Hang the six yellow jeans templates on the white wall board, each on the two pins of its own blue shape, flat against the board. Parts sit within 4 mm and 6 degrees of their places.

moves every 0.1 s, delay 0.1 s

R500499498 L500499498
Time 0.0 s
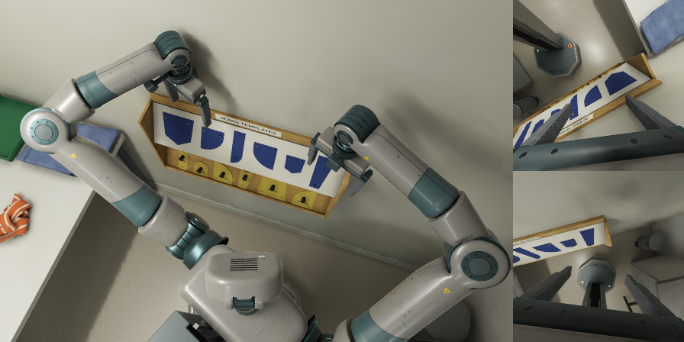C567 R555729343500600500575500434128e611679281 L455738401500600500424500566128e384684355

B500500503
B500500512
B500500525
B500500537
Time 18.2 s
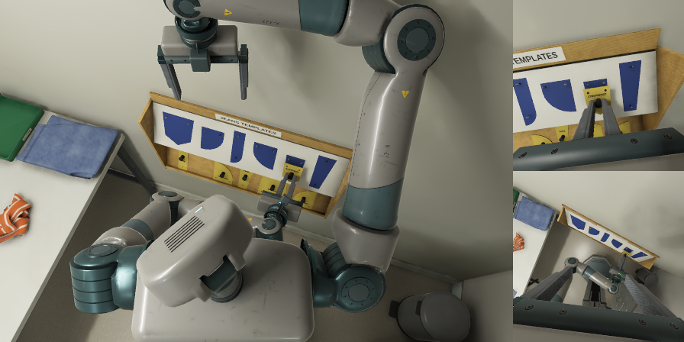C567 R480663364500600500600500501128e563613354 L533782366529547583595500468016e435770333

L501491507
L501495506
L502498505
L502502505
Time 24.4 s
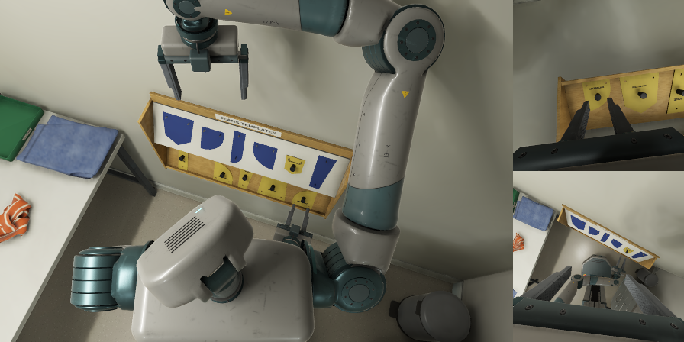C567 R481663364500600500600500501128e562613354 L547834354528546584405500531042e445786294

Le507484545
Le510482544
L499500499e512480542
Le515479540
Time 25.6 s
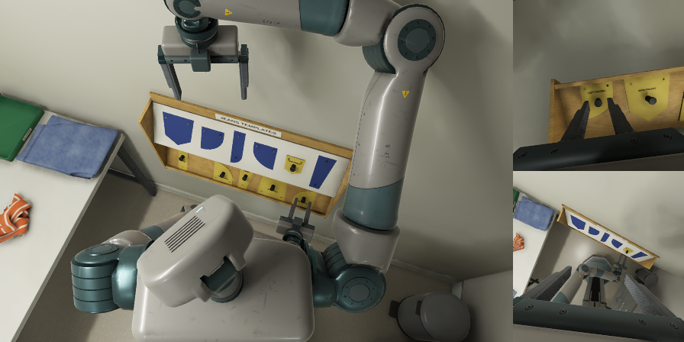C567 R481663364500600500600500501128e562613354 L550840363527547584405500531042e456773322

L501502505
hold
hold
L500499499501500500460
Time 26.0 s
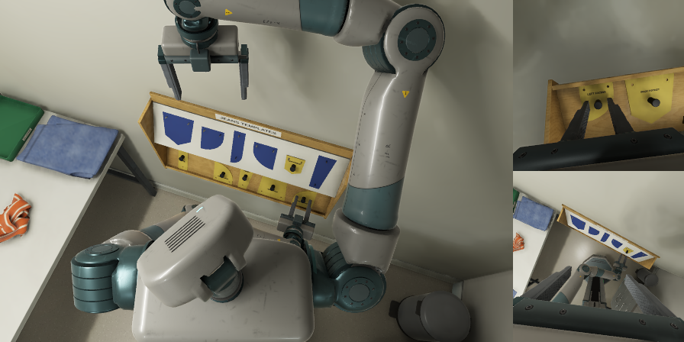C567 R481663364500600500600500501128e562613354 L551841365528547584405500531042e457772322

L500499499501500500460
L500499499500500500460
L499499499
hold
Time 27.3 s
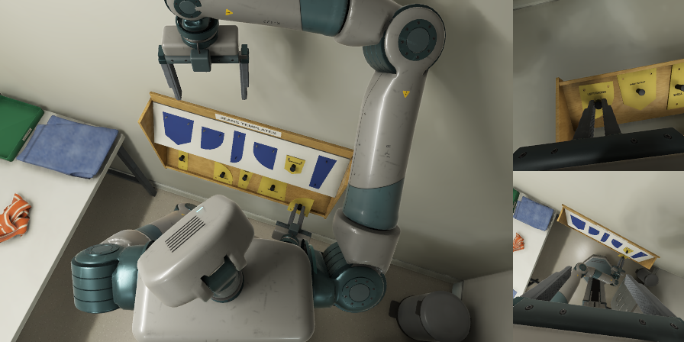C567 R481663364500600500600500501128e563613354 L544831354528548583407494535016e449773324

L445456480514522541500e475476539
L444458490516525546500e466479532
L443460501516525547500e452486520
L443464516517526547500e437490512
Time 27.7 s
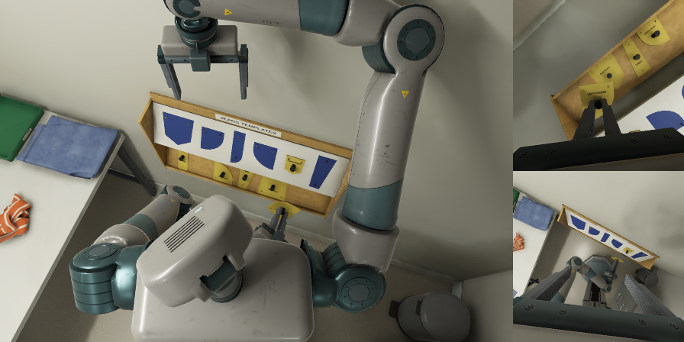C567 R480663364500600500600500501128e563613354 L526816346529547583431449552016e439766337

L442466527517526547500e428488509
L442468534517527548500e424483506
L443468536517527548500e424478505
L444468537518527548500e432463515
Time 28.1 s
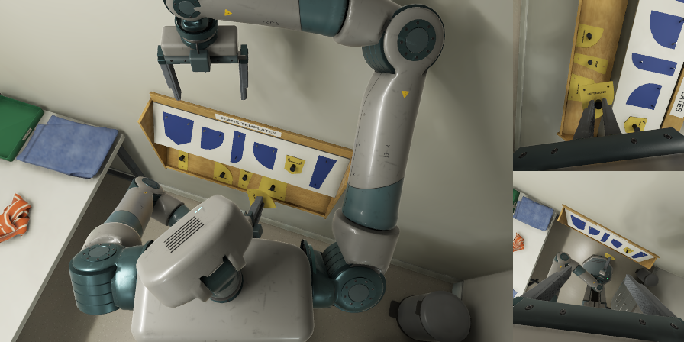C567 R480663364500600500600500501128e563613354 L506804354528548583490415552016e415762341

L444468536518527548500e438453521
L445468536517527549500e445440528
L445470535516527549500e444436522
L447471535516527549500e446434516
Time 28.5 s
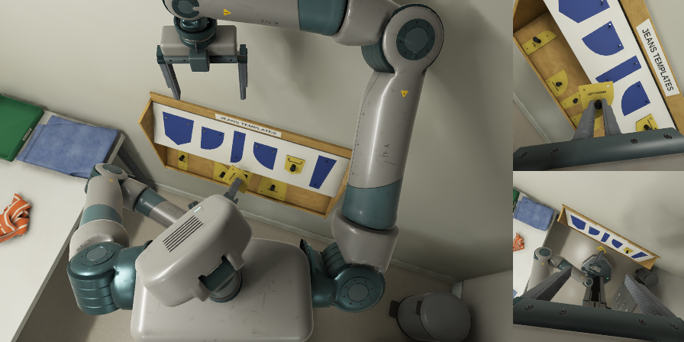C567 R480664364500600500600500501128e563613354 L485793368528547584555421526016e392747348

L449473533516527548500e445439504
L457477530515525546500e452449498
L466483528514523542500e460459494
L479491524511518533500e477470498
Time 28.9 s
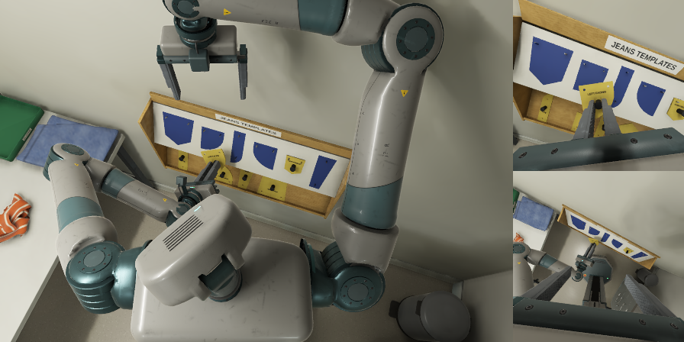C567 R480664364500600500600500501128e563613354 L467783380528547584593465488016e373725351

L490497520508513523500e488482499
L498501514504507512500e495493499
L501502509502503505500e496502496
L502502504e499504497
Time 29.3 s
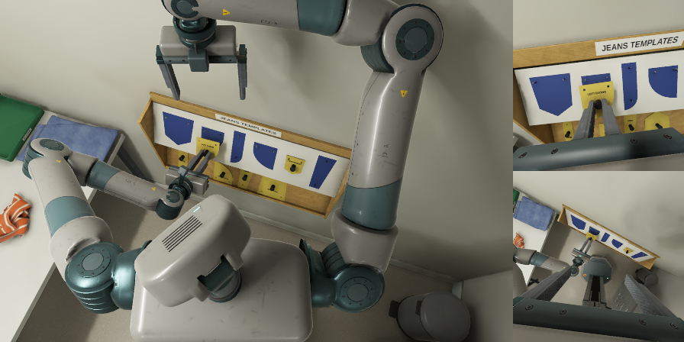C567 R480663364500600500600500501128e563613354 L461782388528547584595499469016e367717350

Le499503498
L501499500
hold
hold
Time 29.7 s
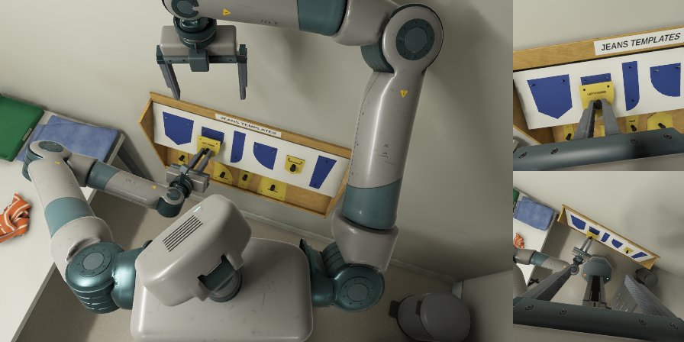C567 R480663364500600500600500501128e563613353 L462782390529547584595500468016e366719349

hold
hold
L502499499
L503499498
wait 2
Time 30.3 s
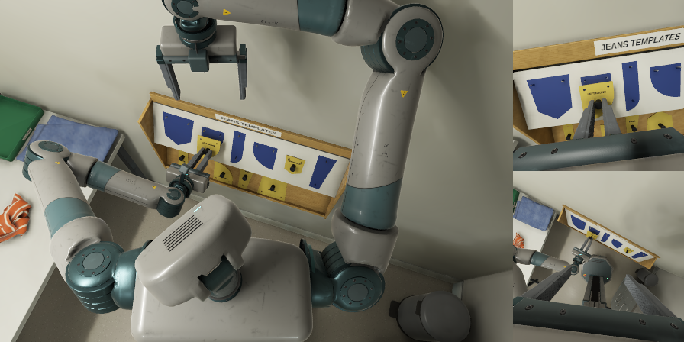C567 R480663364500600500600500501128e562613354 L462782390529547584595500468016e366719349

hold
L502495502500500501500
L504492505
L505490507
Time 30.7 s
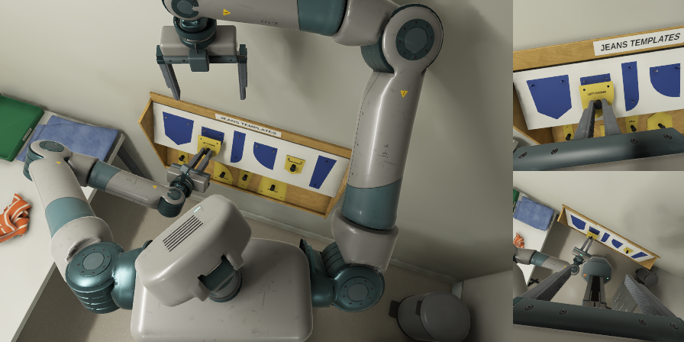C567 R480663364500600500600500501128e562613354 L462782390528547584595500468016e367719349

L505491507
L504494506
L503497506
L503501506
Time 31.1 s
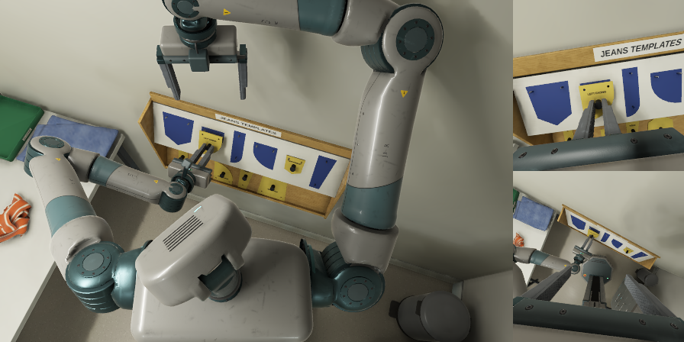C567 R480664364500600500600500501128e562613354 L464779393528547584595500468016e368716351

L503503507
L503504508
L503504508
L504503507
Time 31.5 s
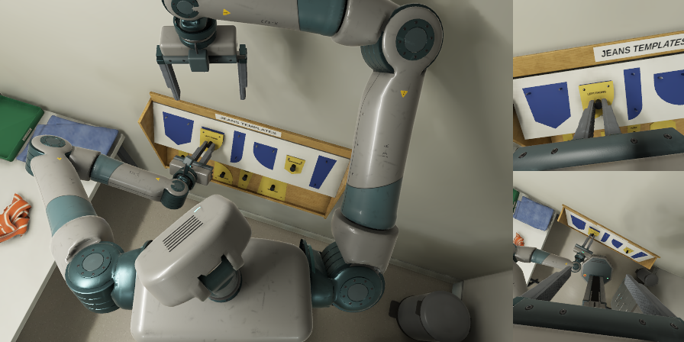C567 R480663364500600500600500501128e562613353 L464781396528547584595500468016e368716352

L504503506
hold
hold
hold
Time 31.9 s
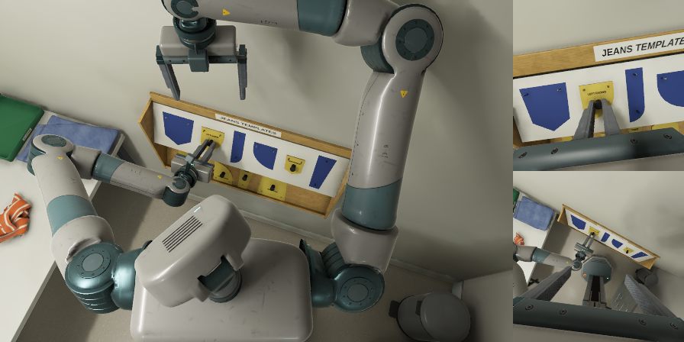C567 R480663364500600500600500501128e562613354 L465782397528547584595500468016e369716352

hold
L502501501500501500526
hold
hold
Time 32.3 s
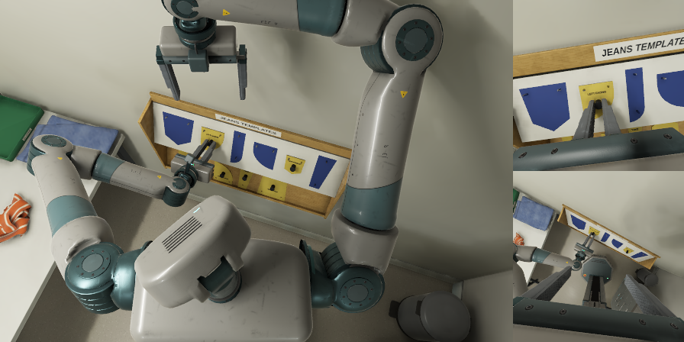C567 R480663364500600500600500501128e562613354 L465782398528547584595500468031e369716352

hold
L501498497
L498494490
L495490482500499499500
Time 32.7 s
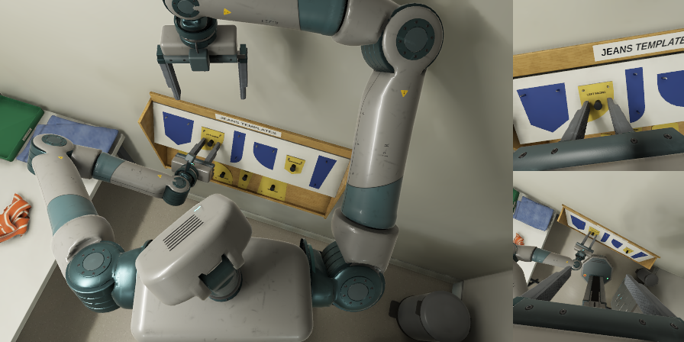C567 R480664364500600500600500501128e563613353 L465782398529547583595500467042e369716352

L492488473499497495500
L492491467497493489500e487511485
L493504466493487478500
L497518470489481467500
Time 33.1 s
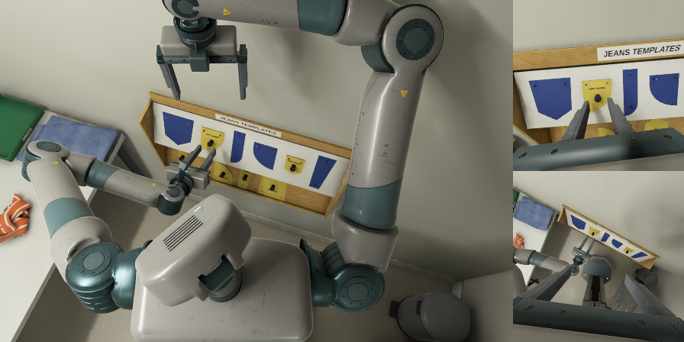C567 R480663364500600500600500501128e563613353 L462779388529547584596491472042e366718349

L499530475486476457500
L501535479485473452500e493548458
L501538480484472450500e495545457
L502539481484471449500e498542457
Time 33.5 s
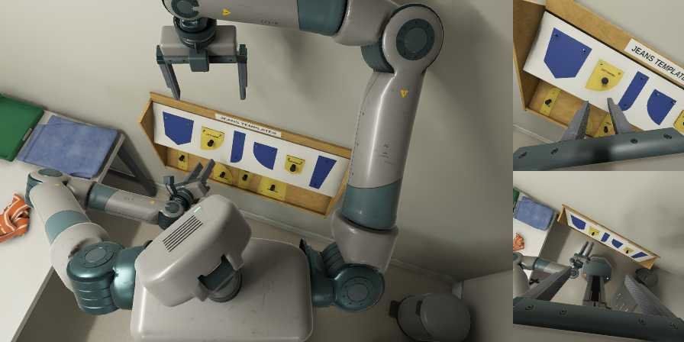C567 R480663364500600500600500501128e563613354 L461789380528547584581441506042e362733336

L502539483483471448500e499539456
L503540486483471448500e502536457
L504541491483471448500e505534459
L505542496483471449500e509532462
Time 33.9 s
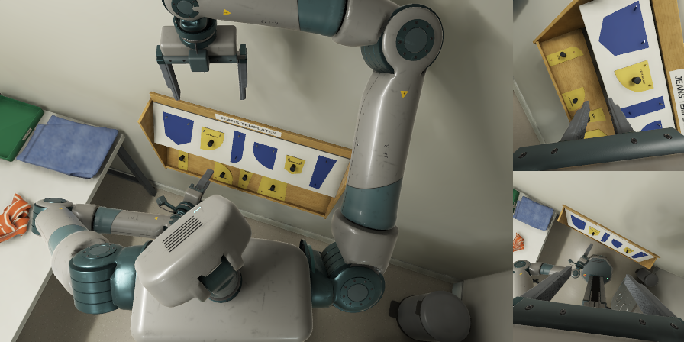C567 R480663364500600500600500501128e563613354 L462804375528547584522412542042e361748320

L506541501483471449500e512530465
L507541505484471448500e515528468
L507540510484471448500
L508539512483472449500
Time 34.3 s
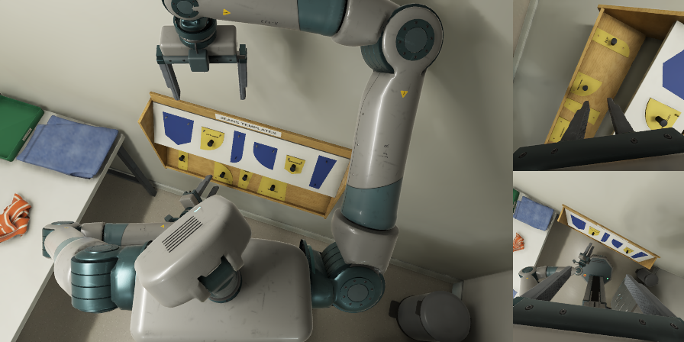C567 R480663364500600500600500501128e563613354 L464819376528547584452431554042e365759307

L507534513484473452500
L507529512485475456500e521522478
L505521509489481466500e517516485
L504513506492487476500
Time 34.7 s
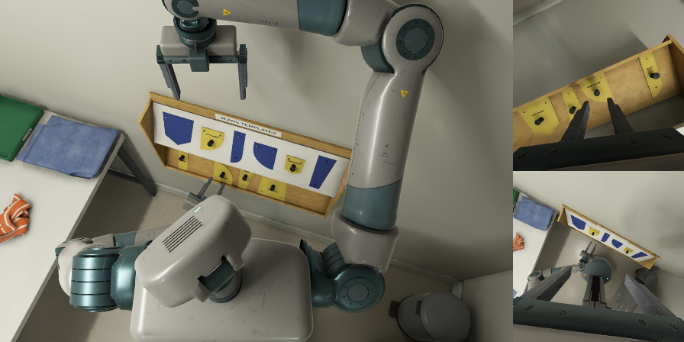C567 R480664364500600500600500501128e563613354 L466832380528547584410483539042e373769296

L502506502496493487500
hold
hold
hold
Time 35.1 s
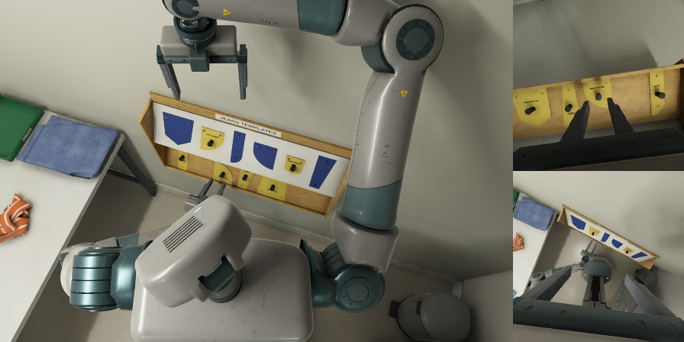C567 R480663364500600500600500501128e562613354 L467834381528547584405500532042e376771293

L503504506
L504509513
L506512519
L507512518
L506509516
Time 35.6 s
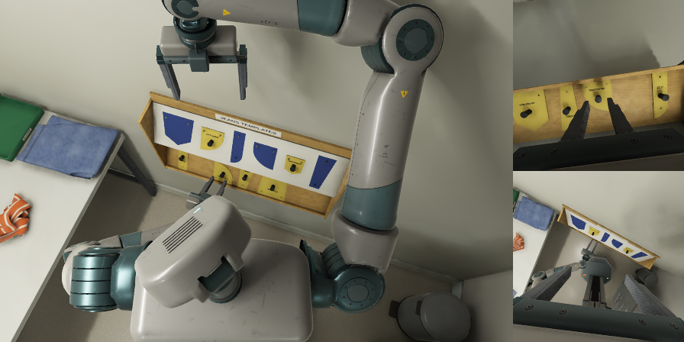C567 R480663364500600500600500501128e562613354 L468837385528547584405500532042e378772295

L505507514
L503505510
L503503506e505500509
L502501503
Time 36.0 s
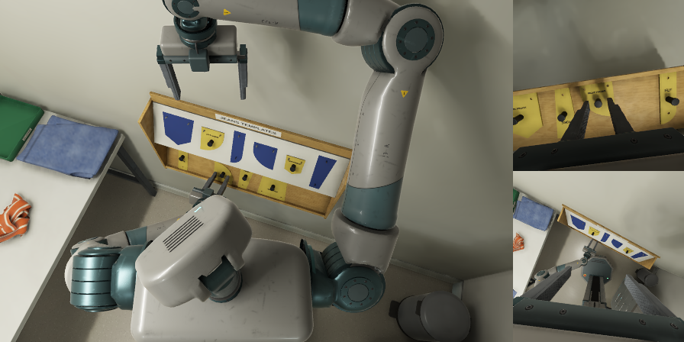C567 R480664364500600500600500501128e562613354 L470840391528547584405500532042e382774298

hold
hold
hold
L501499499500500500460
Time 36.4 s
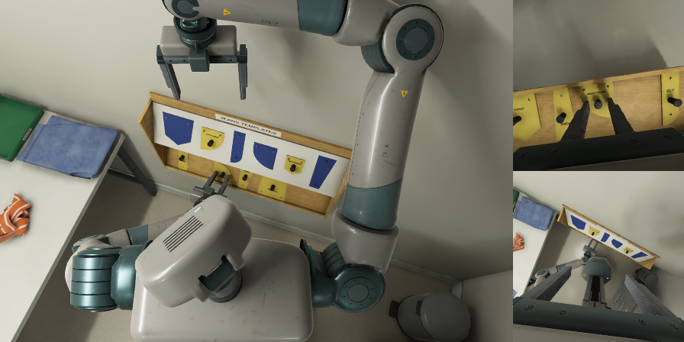C567 R480663364500600500600500501128e562613354 L470841392528547584405499532042e383774299

L501499499500500500460
L501499499500500500475
hold
hold
hold
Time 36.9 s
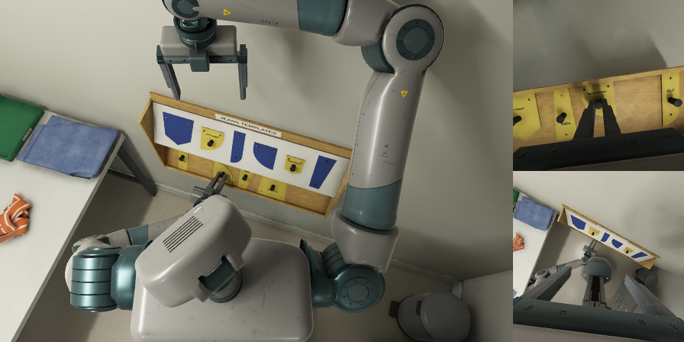C567 R480663364500600500600500501128e562613354 L470841392528547584405500532016e383774299

L498494492
L496489484
L492481474500501501500
L492475468502502504500
L494470464504506512500e477489492
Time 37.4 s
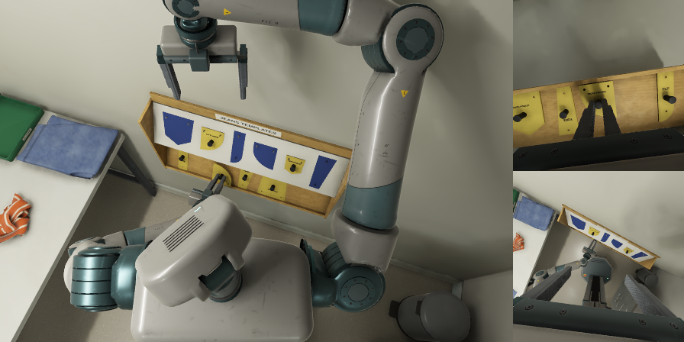C567 R480664364500600500600500501128e563613354 L469838387528547584405499532016e379773297

L499468464508511521500e479487500
L502466466511518532500
L505466467514523540500
L508465469515526546500
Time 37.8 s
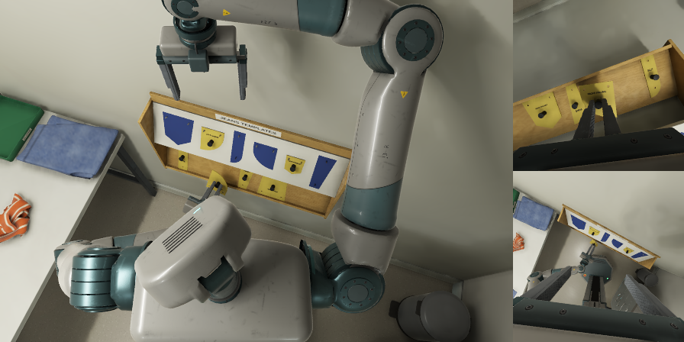C567 R480663364500600500600500501128e562613354 L467827375528547584413476542016e371768295

L511463471516527548500e496490523
L517462477516527549500e504492531
L523462485516527549500e513495537
L529464494516527548500e523497544
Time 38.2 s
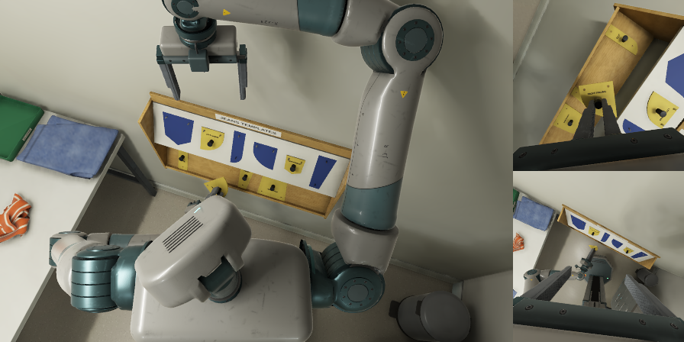C567 R480664364500600500600500501128e562613354 L470814364528547584458427555016e369764302

L533465501516527548500e530496550
L535467506516527549500e536494555
L536467507516527549500e541490558
L537468507516528549500e545485560
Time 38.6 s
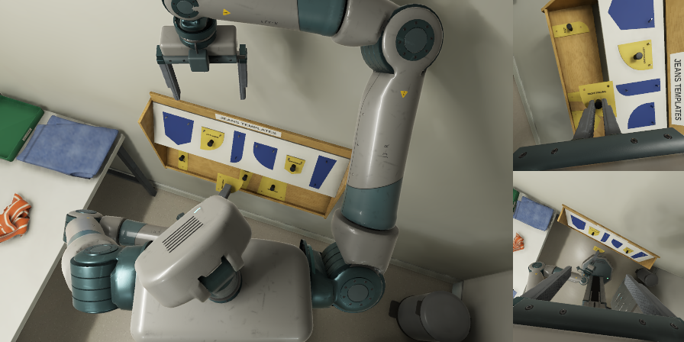C567 R480663364500600500600500501128e562613354 L481801364528547584525412541016e379763319

L536468507516528549500e549479561
L536467507516527549500e552473561
L535468508516527548500e555466560
L534471510515526546500
